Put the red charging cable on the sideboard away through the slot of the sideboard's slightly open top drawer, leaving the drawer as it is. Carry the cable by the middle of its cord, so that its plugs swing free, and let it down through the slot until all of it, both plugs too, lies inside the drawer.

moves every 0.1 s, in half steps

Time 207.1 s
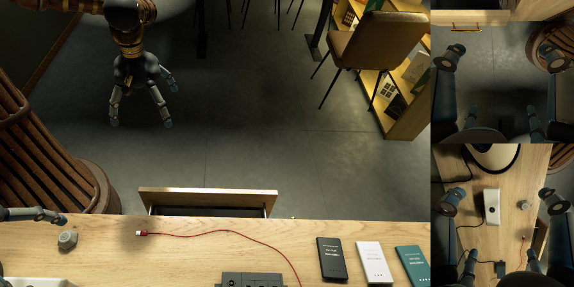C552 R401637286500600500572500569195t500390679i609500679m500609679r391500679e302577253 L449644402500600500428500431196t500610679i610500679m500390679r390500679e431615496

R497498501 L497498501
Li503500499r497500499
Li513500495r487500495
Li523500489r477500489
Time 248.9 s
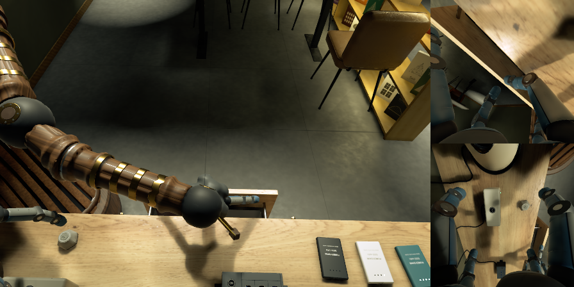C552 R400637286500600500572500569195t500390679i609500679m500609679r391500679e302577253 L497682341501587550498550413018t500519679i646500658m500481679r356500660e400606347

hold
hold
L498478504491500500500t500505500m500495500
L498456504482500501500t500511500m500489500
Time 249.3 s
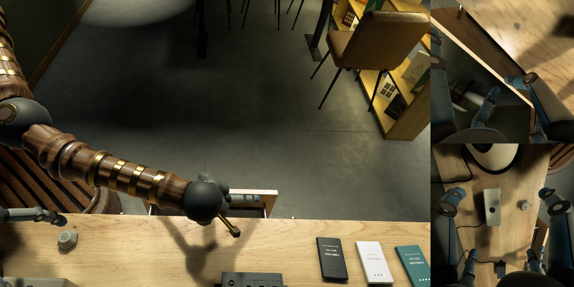C552 R401637286500600500572500569195t500390679i609500679m500609679r391500679e302577253 L497680341501589546498546411023t500521679i646500658m500479678r356500660e399605346

L496438505474500500500t500515500m500485500e481460474
L495430507470500500500
L498424505468500499500
L499424506469500502500
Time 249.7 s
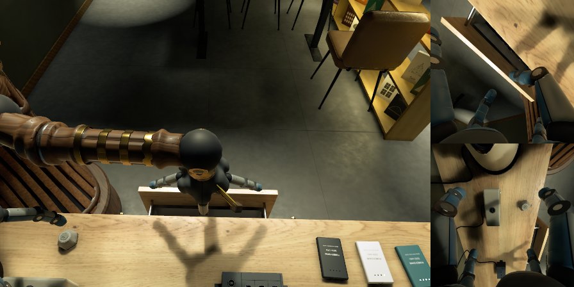C552 R400637286500600500572500569195t500390679i609500679m500609679r391500679e302577253 L496665341502597524497524403049t500534679i646500658m500466679r356500660e392595340

L499424506469500502500e507438490
L501428507469498502500e507436494
L499440506473498501500
L499458506482500501500
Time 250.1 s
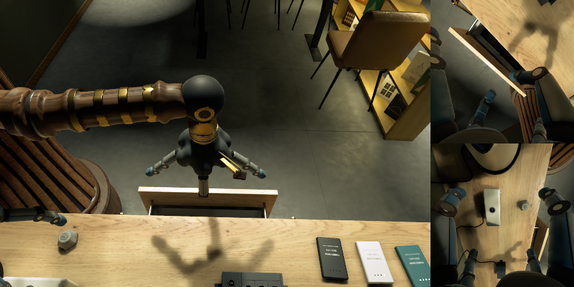C552 R400637286500600500572500569195t500390679i609500679m500609679r391500679e302577253 L496651341501600502497502400049t500535679i646500658m500466679r356500660e391582337

L498480504491500500500
hold
L497498501
hold
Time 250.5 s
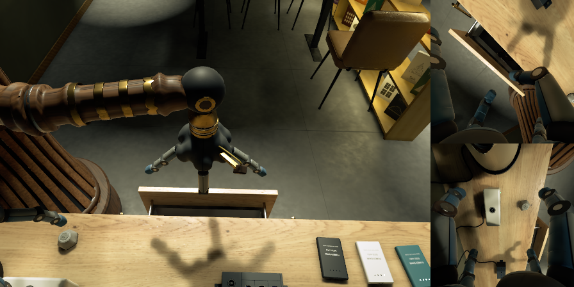C552 R401637286500600500572500569195t500390679i609500679m500609679r391500679e302577253 L496649341500600500498500400049t500535679i646500658m500466679r356500660e391580337

hold
hold
L499498502
hold
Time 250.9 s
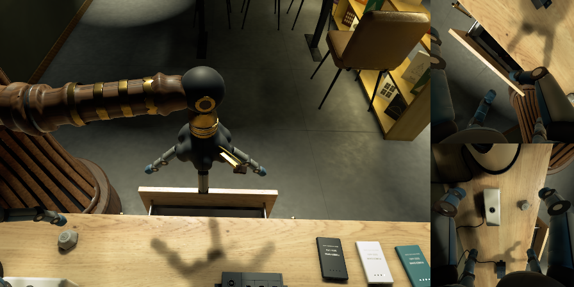C552 R400637286500600500572500569195t500390679i609500679m500609679r391500679e302577253 L496649341500600500498500400049t500535679i646500658m500466679r356500660e391580337

hold
hold
hold
hold
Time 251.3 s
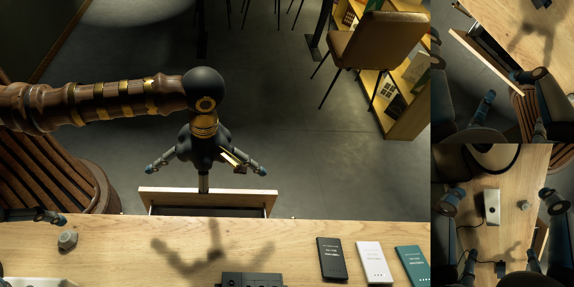C552 R401637286500600500572500569195t500390679i609500679m500609679r391500679e302577253 L496649341500600500498500400049t500535679i646500658m500466679r356500660e391580337

done
